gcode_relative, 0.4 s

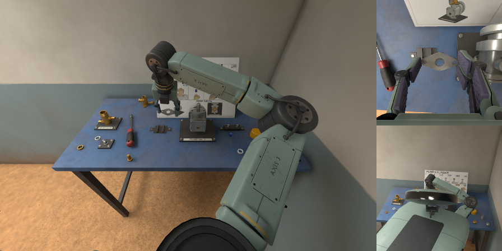R 674 252 126, 26 14 -95, 29 -95 -6, 64. Base. Camera 235 24 493, 70 21 -69, 29 -96 0

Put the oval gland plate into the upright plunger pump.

G91 G1 X19.5 Y-73.6 Z69.3 A-2.4 B1.7 C-0.3 S58.6
